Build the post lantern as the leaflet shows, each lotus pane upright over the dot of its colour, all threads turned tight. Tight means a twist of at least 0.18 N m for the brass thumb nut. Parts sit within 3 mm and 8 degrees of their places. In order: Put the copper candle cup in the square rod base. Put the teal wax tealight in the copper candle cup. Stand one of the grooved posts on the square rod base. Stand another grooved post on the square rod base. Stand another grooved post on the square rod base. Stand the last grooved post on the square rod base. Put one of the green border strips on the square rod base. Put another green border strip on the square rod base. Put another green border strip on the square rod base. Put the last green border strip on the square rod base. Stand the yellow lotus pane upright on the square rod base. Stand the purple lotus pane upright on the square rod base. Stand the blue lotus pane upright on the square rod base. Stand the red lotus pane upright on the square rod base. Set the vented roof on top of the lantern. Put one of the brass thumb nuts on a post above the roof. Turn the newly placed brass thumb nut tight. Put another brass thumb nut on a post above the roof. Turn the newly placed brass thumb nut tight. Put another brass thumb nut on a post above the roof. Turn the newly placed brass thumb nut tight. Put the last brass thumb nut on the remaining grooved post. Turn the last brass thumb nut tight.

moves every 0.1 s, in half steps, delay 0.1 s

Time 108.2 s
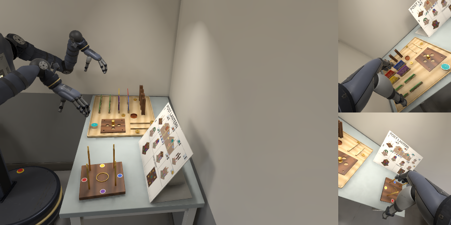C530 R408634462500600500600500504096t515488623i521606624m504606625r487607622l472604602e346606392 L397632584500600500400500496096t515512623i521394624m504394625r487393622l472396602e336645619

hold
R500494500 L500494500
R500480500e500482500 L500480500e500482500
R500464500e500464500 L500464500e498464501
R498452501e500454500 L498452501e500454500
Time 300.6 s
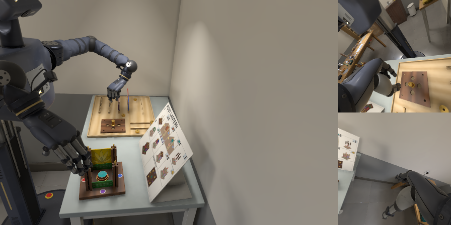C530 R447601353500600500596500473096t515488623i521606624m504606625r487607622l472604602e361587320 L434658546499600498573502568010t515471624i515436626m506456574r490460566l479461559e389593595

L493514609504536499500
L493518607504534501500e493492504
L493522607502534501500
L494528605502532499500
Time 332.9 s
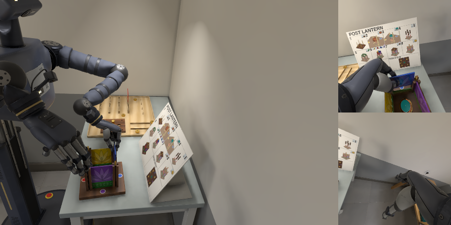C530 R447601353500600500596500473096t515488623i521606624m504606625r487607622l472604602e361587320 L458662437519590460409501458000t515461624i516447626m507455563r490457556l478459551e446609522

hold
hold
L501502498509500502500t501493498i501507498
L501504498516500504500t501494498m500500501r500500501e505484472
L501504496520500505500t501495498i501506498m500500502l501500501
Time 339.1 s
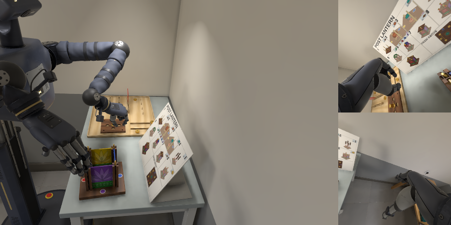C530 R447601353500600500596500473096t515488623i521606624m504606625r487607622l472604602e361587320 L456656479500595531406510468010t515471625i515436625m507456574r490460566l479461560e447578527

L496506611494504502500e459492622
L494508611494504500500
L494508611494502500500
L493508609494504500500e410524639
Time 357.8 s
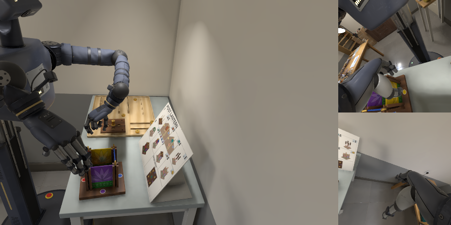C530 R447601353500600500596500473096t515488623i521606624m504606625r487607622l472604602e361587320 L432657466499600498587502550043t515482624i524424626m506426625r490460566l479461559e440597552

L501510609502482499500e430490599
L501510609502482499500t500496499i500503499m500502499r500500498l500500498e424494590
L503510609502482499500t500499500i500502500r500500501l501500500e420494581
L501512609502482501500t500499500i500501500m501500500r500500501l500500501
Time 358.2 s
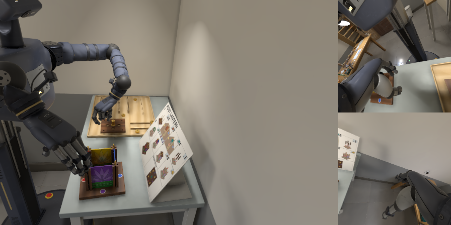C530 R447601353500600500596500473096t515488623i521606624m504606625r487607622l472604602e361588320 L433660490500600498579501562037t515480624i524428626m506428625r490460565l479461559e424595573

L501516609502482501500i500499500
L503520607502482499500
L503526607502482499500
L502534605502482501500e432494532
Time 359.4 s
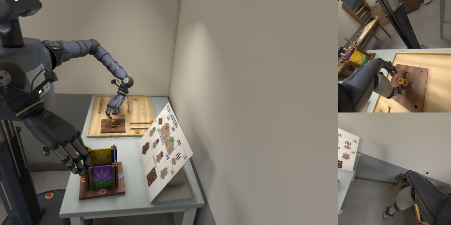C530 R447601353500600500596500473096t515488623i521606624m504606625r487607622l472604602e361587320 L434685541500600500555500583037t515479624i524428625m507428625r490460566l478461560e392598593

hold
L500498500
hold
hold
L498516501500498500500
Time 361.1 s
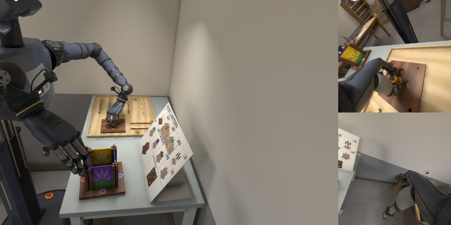C530 R447601353500600500596500473096t515488623i521606624m504606625r487607622l472604602e361587320 L433696540500600500555500584022t515472624i524434625m507436625r490460567l479461560e395602591

Lt500496500i500504500m500505500
Lt500496500i500505500m500505500
Lt500496500i500505500m499500500
Lt500501500i500505500
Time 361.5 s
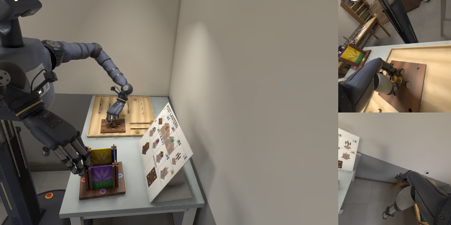C530 R447601353500600500596500473096t515488623i521606624m504606625r487607622l472604602e361587320 L433696540500600500555500584014t515468625i524439625m507439626r490460566l478461559e395602591

Lt500498499i500500499m500502499
Lt500494498i500501499m500505498r500500499l501500499
Lt500494499m500504499r500500497l501500498
Lt500495499l501500497
Lt500496499r500500497
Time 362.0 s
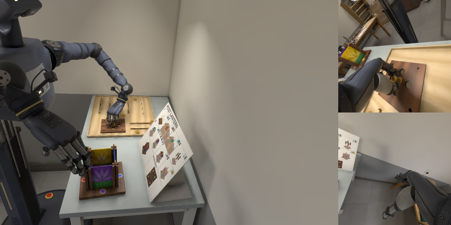C530 R447601353500600500596500473096t515488623i521606624m504606625r487607622l472604602e361587320 L433696541500600500555500584012t515467624i524440625m506440625r490460565l479461558e395602591

Lr500499498l500499498
Lr500499498
L500488500500498500500
L500464500e489482507
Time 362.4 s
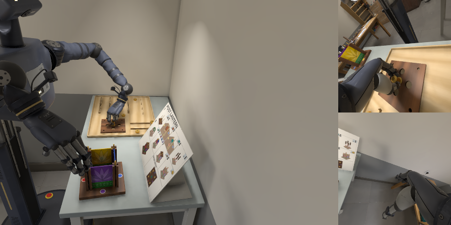C530 R447601353500600500596500473096t515488623i521606624m504606625r487607622l472604602e361587320 L433696541500600500555500584012t515467624i524441625m506440626r490459562l479460556e395602591

L502436491e484472510
L501412479e478470512
L503406462t500495499m500503499r500499499l500500499e486476508
L505412441500498500500i499502500r500499498e508482498
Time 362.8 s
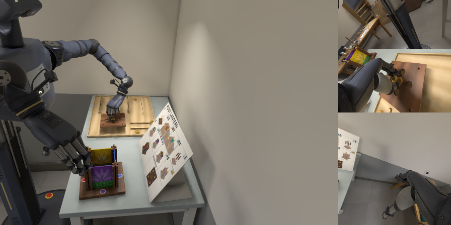C530 R447601353500600500596500473096t515488623i521606624m504606625r487607622l472604602e361587320 L434680538500600500554499584012t515467624i524440625m506440626r490459561l479460555e392597593

L509426423m500504499
L510440413m500504498l500500499
L510450404
L511458400500498500500
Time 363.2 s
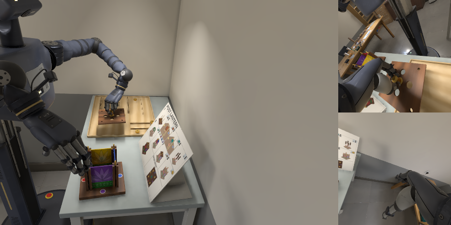C530 R447601353500600500596500473096t515488623i521606624m504606625r487607622l472604602e361587320 L435665521500600501553499585012t515467624i523440625m506441626r490458559l478460554e396594592

L511464398e571492463
L511470398498498501500e577490453
L510472396498498501500
L510474396
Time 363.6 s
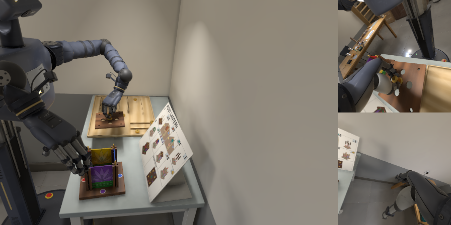C530 R447601353500600500596500473096t515488623i521606624m504606625r487607622l472604602e361587320 L438658498500600501552499585012t515467625i523440625m506441625r490458559l478460554e412593584

L512474396
L512476396498498499500e569490431
L510476394e566486421
L510478394500498500500e561488418
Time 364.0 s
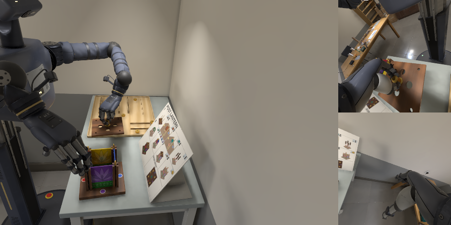C530 R447601353500600500596500473096t515488623i521606624m504606625r487607622l472604602e361588320 L441653475500600500551500586012t515467625i523440625m506441625r490458559l478460554e428592570

L512480396e556488413
L512482396499498498500e551488410
L510484394e542492408
L510490394498498501500e535498404
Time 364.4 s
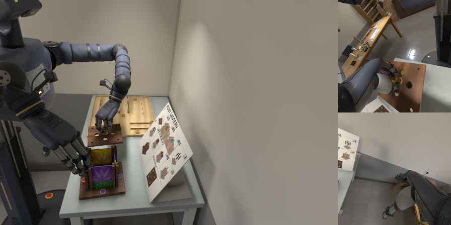C530 R447601353500600500596500473096t515488623i521606624m504606625r487607622l472604602e361587320 L443649452500600501550499587012t515467625i523440625m506441625r490458559l478460554e441589550

L510502402498498501500e526504411
L508518419e518510425
L505526447
L504526474
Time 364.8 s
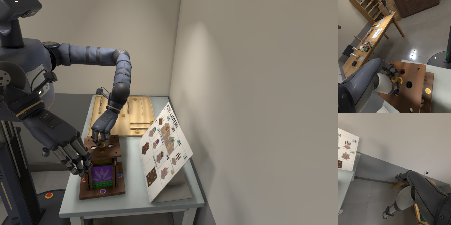C530 R447601353500600500596500473096t515488623i521606624m504606625r487607622l472604602e361588320 L445650434500600501549499587012t515467625i523441625m506441625r490458559l478460554e447590530

L502520491
hold
L499502502
hold
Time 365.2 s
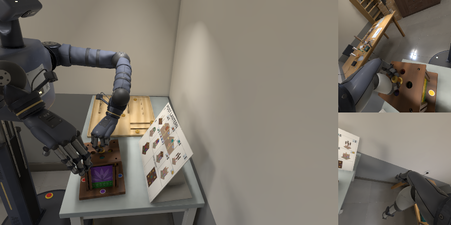C530 R447601353500600500596500473096t515488623i521606624m504606625r487607622l472604602e362588320 L445654430500600500549500587012t515467625i523441625m506441625r490458559l478460554e448593526

hold
hold
hold
L501498502501500502500
L499496502502502506500
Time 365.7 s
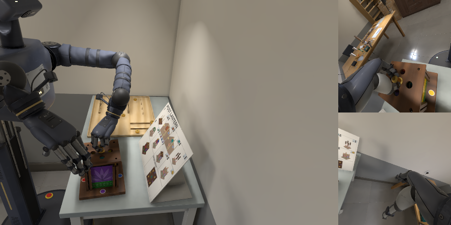C530 R447601353500600500596500473096t515488623i521606624m504606625r487607622l472604602e362588320 L445654431500600500549500587012t515467625i523441625m506441625r490458559l478460554e448593527

L498498501502502506500
L500502500
L500506500
L501508502
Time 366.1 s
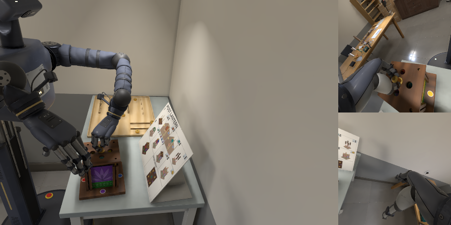C530 R447601353500600500596500473096t515488623i521606624m504606625r487607622l472604602e361588320 L445655431497600501550501587012t515467625i523440625m506441625r490458559l478460554e448594526

L498508501
L498510501
L500508500
hold
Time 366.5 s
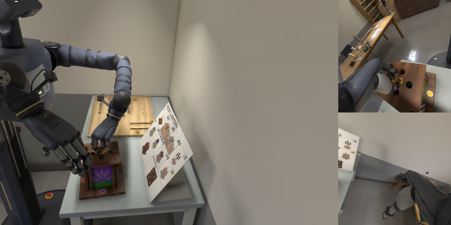C530 R447601353500600500596500473096t515488623i521606624m504606625r487607622l472604602e362588320 L445657431497600501550501587012t515467625i523441625m506441625r490458559l478460554e448595526

hold
L498498501
hold
L500502500501500502500
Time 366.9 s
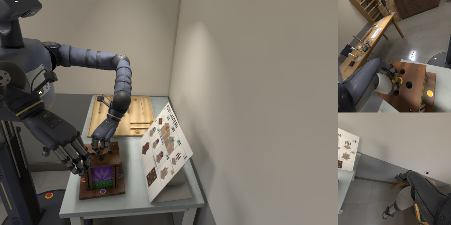C530 R447601353500600500596500473096t515488623i521606624m504606625r487607622l472604602e362588320 L445657431497600501550501587012t515467625i523441625m506441625r490458559l478460554e448596526

L500508500
L498512501
L498514501502500501500
L500510500t500497499i500501499m500501499
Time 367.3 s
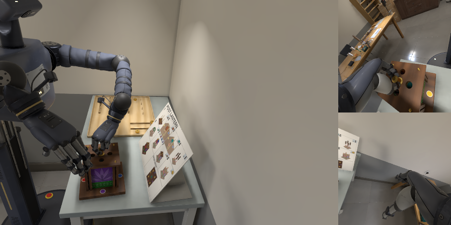C530 R447601353500600500596500473096t515488623i521606624m504606625r487607622l472604602e362588320 L445659431496600502550501587012t515467625i523441625m506441625r490458559l478460554e448597526

L500504500t501500500i500501500m500501500
Lt500502500i500498500m500499500
L498500501t500503500i500497500m500497500
Lt500504500i500495500m500496500
Lt500507500i500492500m500492500r500500502l500500501
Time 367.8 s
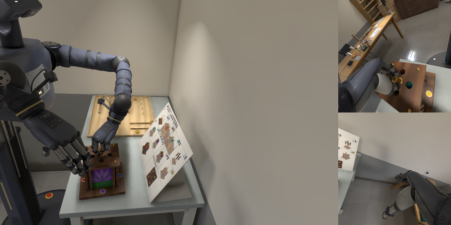C530 R447601353500600500596500473096t515488623i521606624m504606625r487607622l472604602e362588320 L445660431495600502550500587015t515469625i524439625m506439625r490458559l478460554e448598525

Lt500507500i500492500m500492500r500502503l500501503
Lr500502504l501501504
Lt500502500r500502503l501501504
Lr500500502l501500502
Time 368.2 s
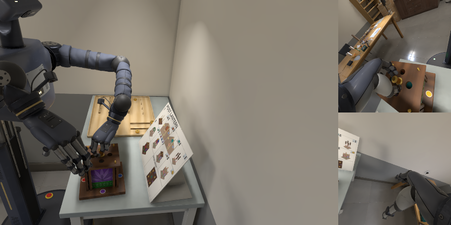C530 R447601353500600500596500473096t515488623i521606624m504606625r487607622l472604602e362588320 L445660431495600503550500587030t515476625i524431625m506431625r490459562l478461556e448598525

Lr500500502l500500502
hold
Lr500500502
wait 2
L500478500t500501500i500499500m500499500
L501454504e502468506
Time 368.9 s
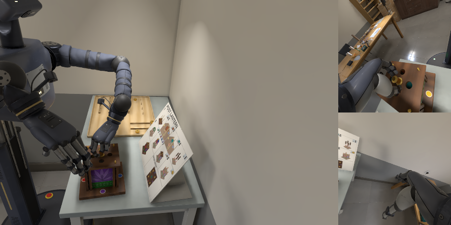C530 R447601353500600500596500473096t515488623i521606624m504606625r487607622l472604602e362588320 L445660431495600503550500587032t515477625i524430625m506430625r490460566l478461560e448598525

L501446520
L498452542
L498468573
L500484597500502500500e478490590
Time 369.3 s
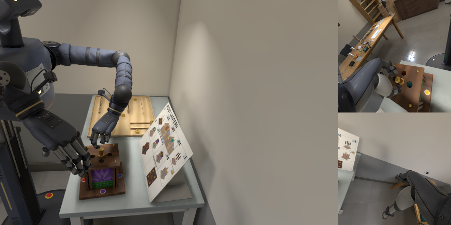C530 R447601353500600500596500473096t515488623i521606624m504606625r487607622l472604602e361587320 L445650435496600502550500587034t515478625i524429625m506429625r490460566l478461560e447591530

L501498609e469496597
L499506610500502500500e462500599
L499512608500502500500e457506590
L498514606500502500500e452508585
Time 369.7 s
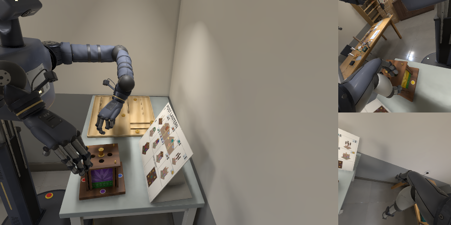C530 R447601353500600500596500473096t515488623i521606624m504606625r487607622l472604602e361587320 L445649457496600502551500586034t515478625i524429625m506429625r490460566l478461560e441590551

L499516608500502500500e445510582
Re500502500 L499518608e441508577
L499518608502502499500e438508572
L498518606502502499500e438506564
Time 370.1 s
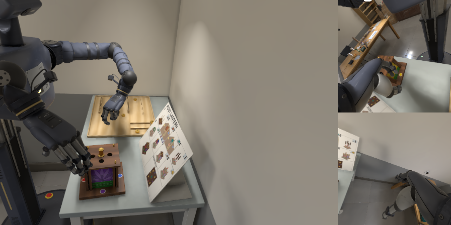C530 R447601353500600500596500473096t515488623i521606624m504606625r487607622l472604602e361586320 L445652481497600501552501586034t515478625i524429625m506429625r490460566l478461560e428592569

L500518605500502500500e436500558
L500520605500502500500
L498520606500502500500
L499520608
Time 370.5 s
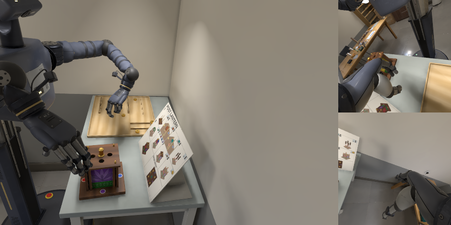C530 R447601353500600500596500473096t515488623i521606624m504606625r487607622l472604602e361587320 L444656504497600501553501585034t515478625i524429625m506429625r490460566l478461560e414593582

L499520608502502499500
L500524605501502498500
L500526603e452496523
L500528603500502500500e463496516
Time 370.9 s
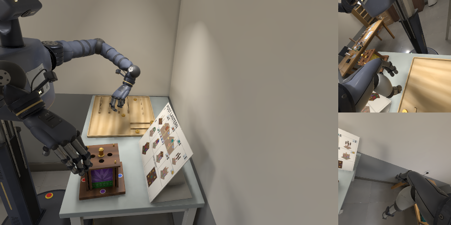C530 R447601353500600500596500473096t515488623i521606624m504606625r487607622l472604602e361587320 L444661527498600501554500584034t515478625i524429625m506429625r490460566l479461560e400595590

L500530603e468500512
L499536601500502500500e475506508
L498544598e483504506
L499552593502502499500
